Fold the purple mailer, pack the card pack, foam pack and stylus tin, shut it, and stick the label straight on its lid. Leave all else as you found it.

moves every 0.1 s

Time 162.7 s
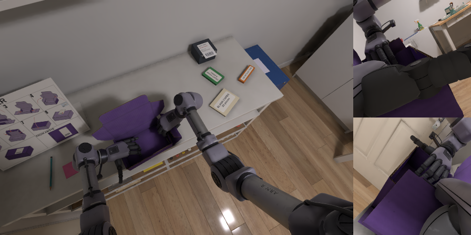C565 R491704325488599497414488450034t516516623i522564623m505566623r487569622l467573610e541644266 L448711295537593507418536455069t620503540i524420626m505419622r486419621l458387595e446645219

R493512492500501491500
R493511492r500498499l500498500
R493511492497501497500r500497499
Lm500499501
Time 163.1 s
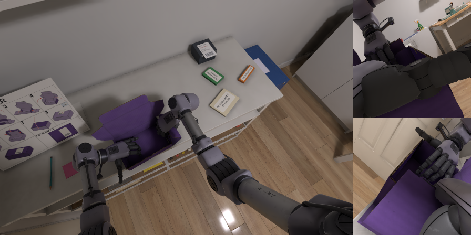C565 R491705325498600503414499450035t516515623i522564623m505567623r487569622l467572610e538644264 L448711295537593507418536455069t620504540i524420626m505419622r486420621l458387595e446645219

Rr500497499
Rl500498500
R494509493495502500500t502535492
R494508492494502501500t502534492i500494498
R493507492t502534493i500494499
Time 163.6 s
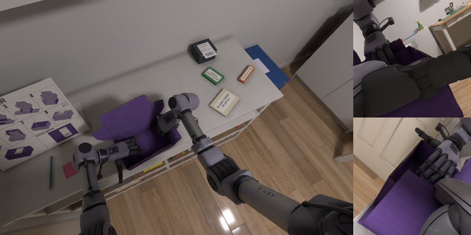C565 R491705325497600502413498450036t516515623i522564623m505567623r487568621l467571610e538644265 L448711295537593507418536455069t620504540i524420626m505419622r486419620l458387595e446645219

R493506492495501501500i500495499m500500501
R493505492495501502500t502533493
R494505493494502502500m500501500l500498500
R494504493t502531494i500496499r500499500
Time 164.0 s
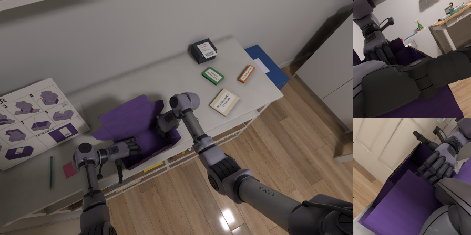C565 R490704324494600500414495450035t516515623i522564624m505567624r487567621l467571610e539644265 L448711295537593507418536455069t620503540i524420626m505419622r486419620l458387595e446645219

R494504493495501501500t501530495i500497499
R494505493495501501500
Ri500498499
Rt502529494r500501500
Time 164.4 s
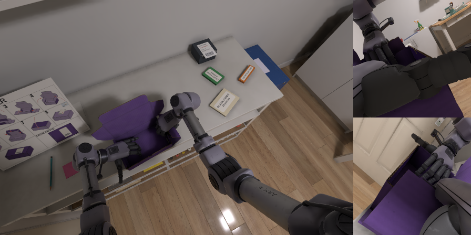C565 R490703324492600499414493450035t516515623i522563623m505567623r487568621l467570610e540644265 L448711295537593507418536455069t620503540i524420626m505419622r486419620l458387595e446645219

Rt502531494
Rt502535492i500496499m500499500
Rt502536492i500495499r500499500l500499500
Rt502537491r500498500
R495508493496501499500i500495498m500499500
Rr500501500
R495509493496502499500r500502500
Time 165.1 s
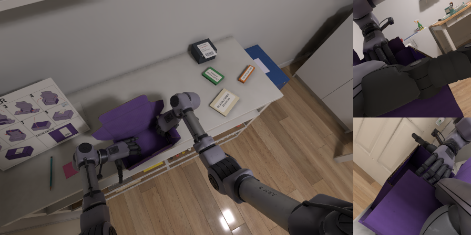C565 R490703324493600500414494450033t516516623i522562623m505566623r487567621l467570610e539644265 L448711295537593507418536455069t620504540i524420626m505419622r486419620l458387595e446645219

R495509494496502499500
R495509493496501499500r500499500
R495509493496501498500r500497499
hold
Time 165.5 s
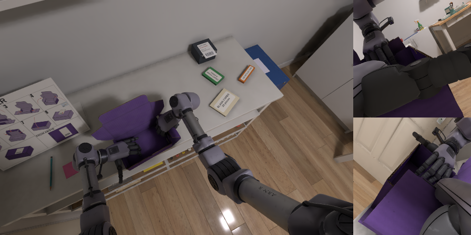C565 R490704324494600500414495450034t516516623i522563623m505566623r487567621l467570610e539644265 L448711295537593507418536455069t620503540i524420626m505419622r486419620l458387595e446645219

Rr500499500
R495510493496502499500
hold
R495510494495501500500
R496509494494501502500r500501500
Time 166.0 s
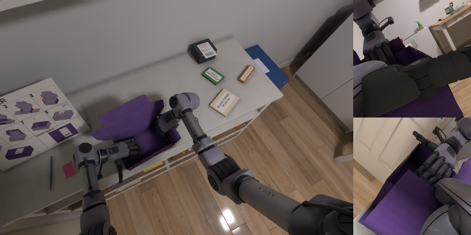C565 R490704324494600501414495450034t516516623i522563623m505566623r487567621l467570610e539644265 L448711295537593507418536455069t620503540i524420626m505419622r486419620l458387595e446645219

R496509494493502504500
R497509494493501505500r500499500
R497508494492501505500l500498500
R497508494492501505500
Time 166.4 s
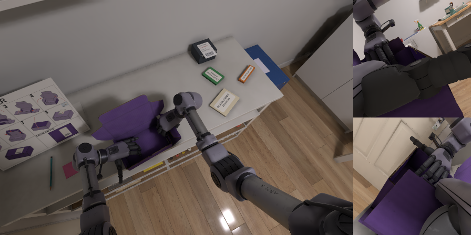C565 R490704324487599496414487450034t516516623i522563623m505566623r487568621l467571610e542644267 L448711295537593507418536455069t620504540i524420626m505419622r486419620l458387595e446645219

R497507494493501506500r500499500
R496507494493502506500l500498500
R496507494493502505500r500500499l500499500
R496507494494501503500
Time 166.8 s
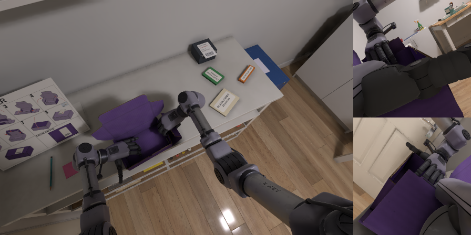C565 R490704324480598492416479451034t515516623i522563623m505566623r487568622l467573610e545643270 L448711295537593507418536455069t620503540i524420626m505419622r486419620l458387595e446645219

R495508494496501499500r500498500l500499500
R494509493499502495500r500497500
R493510492501502491500l500499500
R493511492502501489500r500499499
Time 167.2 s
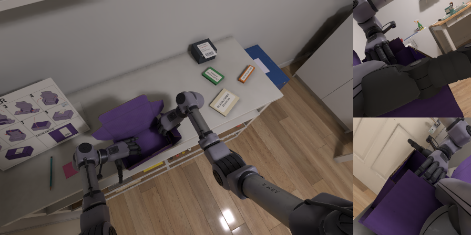C565 R491704325484599495415484451034t516516623i522564623m505566623r487568622l466574610e542644268 L448711295537593507418536455069t620504540i524420626m505419622r486419620l458387595e446645219

R493512492502501490500
R493512492500501491500r500498499
R494512492498501494500r500497500l500499500
hold
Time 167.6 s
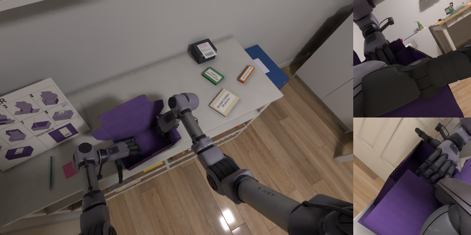C565 R490705325497600502414498450035t516515623i522565623m505566623r487569621l466573610e538644265 L448711295537593507418536455069t620503540i524420626m505419622r486419620l458387595e446645219

Lm500499501
Rl500499500
Rt502536491
R494509493t502535492
R494508492495502500500i500494499l500498500
R494507492495502501500t502534492r500498499
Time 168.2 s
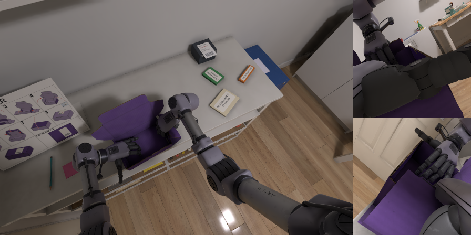C565 R490705324496600502413498450035t516515623i522565623m505566623r487568622l467572610e538644265 L448711295537593507418536455069t620503540i524420626m505419622r486420620l458387595e446645219

R494507493495501501500m500501500
R494506492494501502500t502533493
R493505492r500497500
R493504492495501501500t502532493i500495498
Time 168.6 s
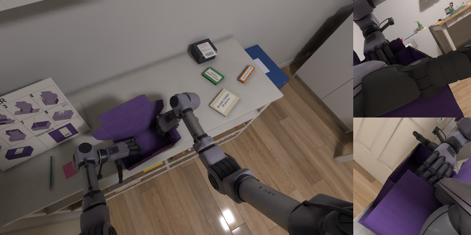C565 R490704324494600500414495450035t516515623i522564624m505567623r487568621l467572610e539644265 L448711295537593507418536455069t620504540i524420626m505419622r486420620l458387595e446645219

R493504492495501502500r500499500
R495505493t502531494i500497499r500502500l500499500
hold
Ri500497499r500501500
Rr500498499l500499500
Rr500497499
R496507494496501499500l500498500
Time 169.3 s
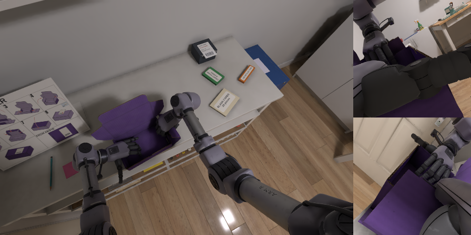C565 R490703324492600499414493450035t516516623i522563623m505567623r487567621l467571609e540644265 L448711295537593507418536455069t620504540i524420626m505419622r486419620l458387595e446645219

R496508494497501498500r500499500
R496509494497501497500
R497509494497502497500l500498500
R497509494497502497500
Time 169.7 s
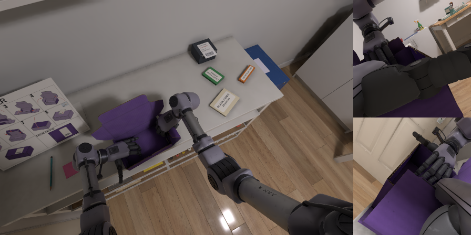C565 R490704324495600501414496450035t516516623i522564623m505567623r487567621l467570609e539644265 L448711295537593507418536455069t620503540i524420626m505419622r486419620l458387595e446645219

R497510495498501498500
R497508496502501501500
R497505496506501505500r500499500
R496504497509501508500
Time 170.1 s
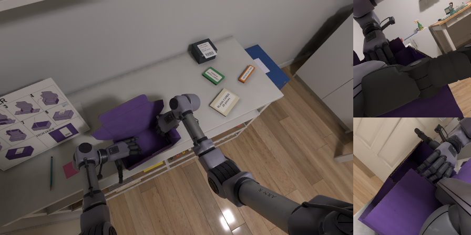C565 R489704325492599507413497450035t517516623i522564623m505567623r487568621l467570610e540645262 L448711295537593507418536455069t620504540i524420626m505419622r486419620l458387595e446645219

R496503498512500510500
R497502498515499511500t498530493
R498502497516499512500i500498500
R498503496517499513500t498530493i500499500l500498500
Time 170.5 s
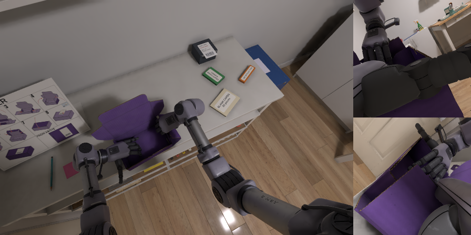C565 R488702327481595524413495450033t519517623i522561622m505568623r487569622l467571610e543649255 L448711295537593507418536456070t620504540i524420626m505418622r486419620l458387595e447645219

R498503496519498513500
R499503497520498513500t499529494l500498500
R499503498520499512500i500496499
R499504498520499512500l500499500
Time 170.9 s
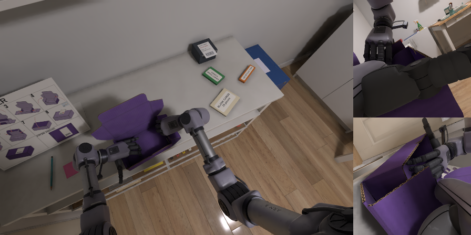C565 R487701329470585543414495450035t521516624i522564623m505568623r487569622l467572610e548652246 L448711294537593507418536455070t620504540i524420626m505418622r486418620l458387595e447645219

R498504499520498512500t497532493i500496499l500499500
R498503499520498511500
R497503500521498511500t495535493i500497500r500499500l501498500
R498504500518498510500l501497500
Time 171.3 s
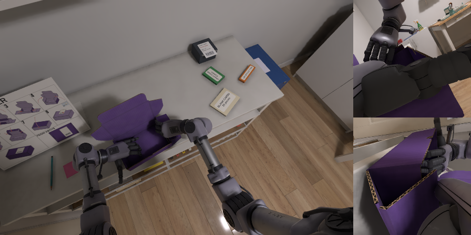C565 R486700330462569561413496450040t522511624i522565623m505568623r487569622l465579609e551653239 L448711294537593507418536455070t620504540i524420626m505418622r486419620l458387595e447645219

R500505499513497507500i500496499l501498500
R500508498508496505500
R500510497
R501514497t498537493i500493499r500494498l500499500
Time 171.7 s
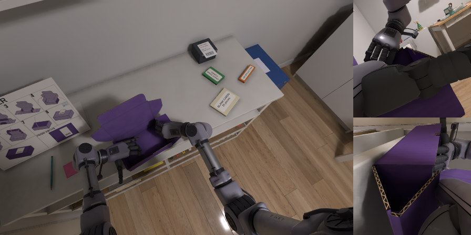C565 R485701331460561569412496452043t519510623i522567623m505569624r487573623l466575609e552654238 L448711294537593507418536456069t620503540i524419626m505419622r486419620l458387595e447645219

R501516497
R501517497
hold
Rr500496499l500499500
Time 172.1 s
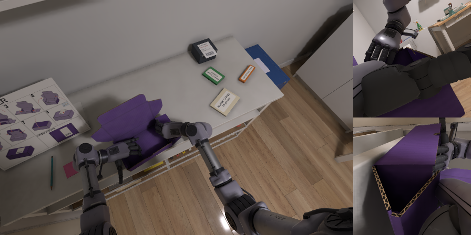C565 R485701331460561568412496452043t518510623i522567624m505569624r487572622l466574609e552654238 L448711294537593507418536456070t620504540i524419626m505418622r486419620l458387595e446645219

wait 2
Rt499534494i500494499l500499500
Rt499533495i500495499m500499500
R501516497507495504500t498532495r500497499l500499500
Ri500496499l500499500
Rt498531496
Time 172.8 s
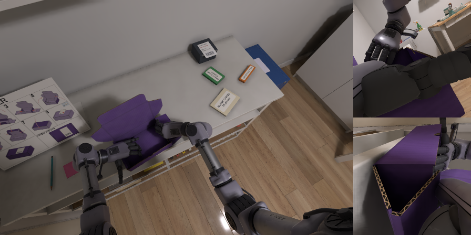C565 R485701331460561568413496452044t519510623i522567624m505570624r487572621l467572609e552654238 L448711294537593507418536456070t620504540i524419626m505418622r486419620l458387595e447645219

Ri500496500l500499500
Rm500499500l500499500
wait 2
R501514496
R501512496
R501510497
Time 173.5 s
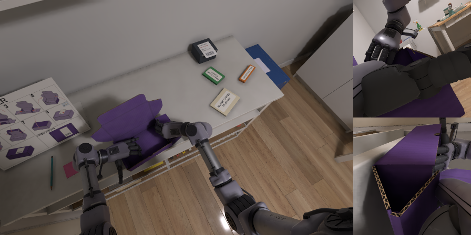C565 R485701331460561568412496452045t518510623i522568624m505570624r487572621l467571609e552654238 L448711294537593507418536456070t620504540i524419626m505418622r486419620l458387595e447645219

R501508497
R501506497
R501504497
R501502497
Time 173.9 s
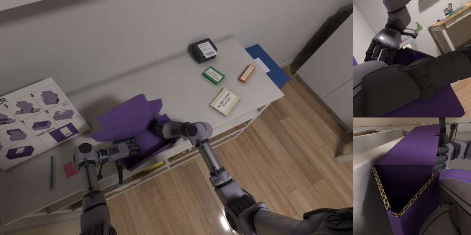C565 R485701331460561568412496452045t518509624i522568624m505570624r487573622l467571609e553654238 L448711294537593507418536456070t620504540i524419626m505418622r486419620l458387595e447645219

R501500497506495502500
R501501497501495501500
R501501496496495499500
R503501495492495496500
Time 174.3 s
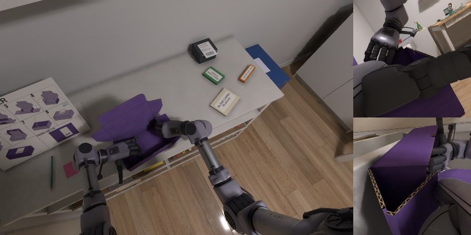C565 R485701331461567564413496451044t518510624i522568624m505569624r487571621l467571609e552653239 L448711294537593507418536456070t620504540i524419626m505418622r486419620l458387595e447645219

R503502494489495494500
R504503494487495494500
R504502494485496493500
R505503494484496492500t502529496r500499500
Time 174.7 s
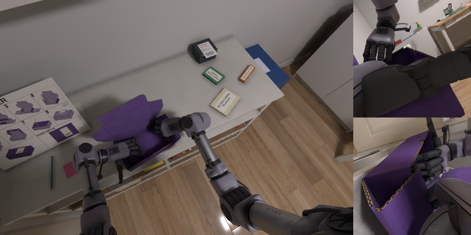C565 R486701329465579551414494450042t515512624i523569624m505569624r487574621l466573609e549652244 L448711294537593507418536456070t620504540i524419626m505418622r486419620l458387595e447645219

R504503494483497492500
R504505493483498491500t503524496l500499500
R504508493482498490500i499493499
R504511491482499489500
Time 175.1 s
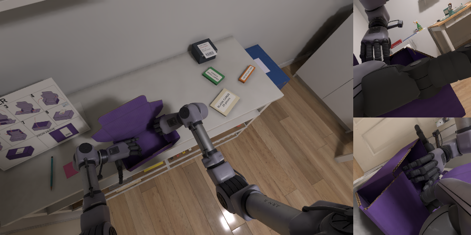C565 R486700327471591529415490448041t516515624i523571625m505571625r486579622l466575608e546650252 L448711294537593507418536456070t620503540i524420626m505418622r486419620l458387595e447645219

R504515490481500487500r500494499l501497501
R505517489479500485500t501525495i499492498m500498499r500496499
R506521488479500483500
R506523487479500482500r500496499
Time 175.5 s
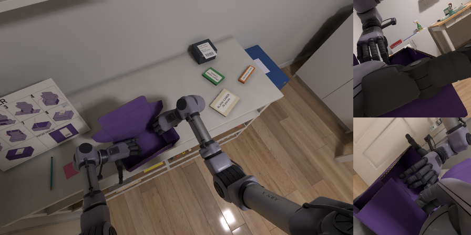C565 R486699326476596514415486449045t516514624i523574624m505574625r486582622l466576607e544647260 L448711294537593507418536456070t620504540i524420626m505418622r486419620l458387595e446645219

R506526486480500482500i499490499r500497499
R506528486484500483500
Rr500497499
hold
hold
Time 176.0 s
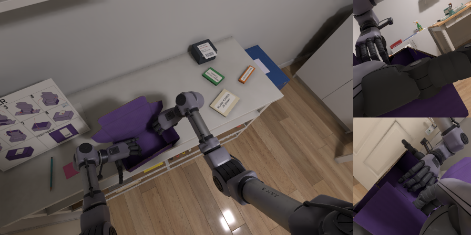C565 R487698326478598504415483450047t515513624i523576625m505575625r486584622l466576606e543646264 L448711294537593507418536456070t620503540i524419626m505418622r486419620l458387595e446645219

Rt503536492i499483497m500492498l501495503
R505530486491500483500t503538490i498481496m500491497
Rt503539490
hold
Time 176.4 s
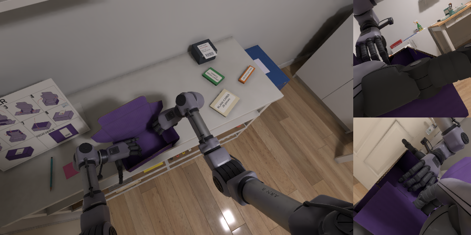C565 R487698326478597505415483450045t515514624i523575625m505574625r486584622l466577606e543646263 L448711295537593507418536456070t620504540i524420626m505418622r486419620l458387595e446645219

R505530486490500482500
hold
R505531486491500482500
hold
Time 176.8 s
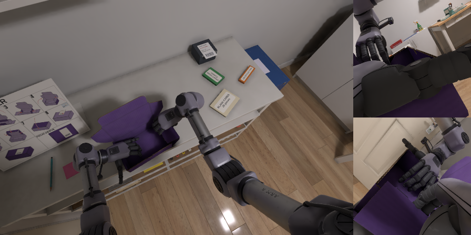C565 R487698326479598505415484450046t515514624i523575625m505574625r486584622l466577606e543646263 L448711295537593507418536456070t620504540i524419626m505418622r486419620l458387595e446645219

R500502495499500500500 L500501495500500500500
R500502495499500500500
hold
Rm500495499l500497500
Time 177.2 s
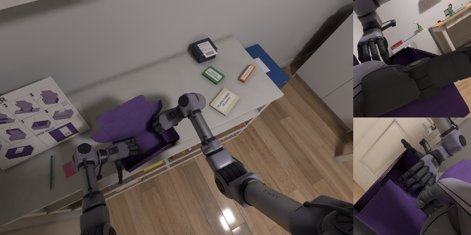C565 R487698325474596507415481450043t515515624i523575625m505571624r486585622l466576609e545647263 L448710294538592508418537456070t620503540i524419626m505417623r486419621l458387595e446645219

hold
Li500502500
hold
L502503498498498502500l500501500
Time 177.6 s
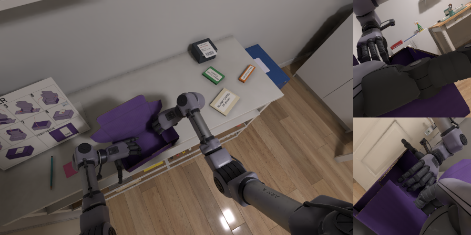C565 R486698326476597506415482450043t514515624i523575625m505572624r486585622l466576608e544646263 L448710294537592507418537456070t620504540i524419626m505418623r486419621l458387595e446645219

L502500498496495505500i500503500
L503498498494493508500i500503499m500500501l500499499
L503497498494491509500
L502496498494490509500
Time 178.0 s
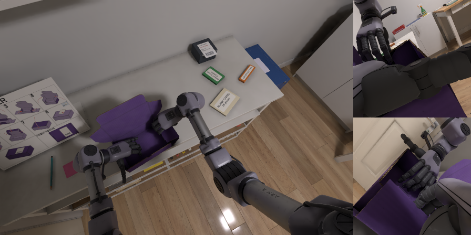C565 R486698326476597506415482450043t515515624i523575625m505572624r486586622l466576608e544646263 L449709294527596504421524444069t620503540i523422625m505417623r486419621l458388596e453648214

L501499498496493507500i500499500
L501502499497496504500i500498501
L501506499499498502500
L500510498i500497501m500500501
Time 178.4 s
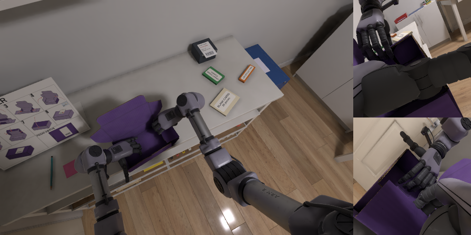C565 R486698325476597506415482450044t514515624i523575625m505572624r486586622l466577608e544646263 L449709294522598503423519440070t620504540i523421625m505417623r486419621l458388596e457649213

L500512498i500497501
L500514498i500496501m500500501
L500516498i500496501
L500518498i500495501
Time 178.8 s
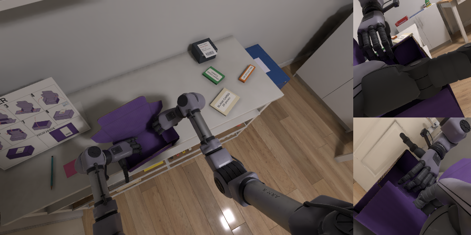C565 R486698325475597506415481450044t514515624i523575625m505572624r486586622l466577608e545646263 L448710294524597505422522441070t620504540i523420626m505416623r486418621l458388596e456649213

L501518498i500495500
L501518498496498503500i500497500
L502517498
hold
